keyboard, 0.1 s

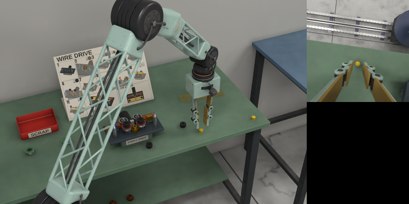R 163 1235 1447, 0 100 0, -93 0 -37, 33. Base. Camera 1298, -2 61 79, 100 4 0

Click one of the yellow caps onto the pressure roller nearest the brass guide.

> f9 x6
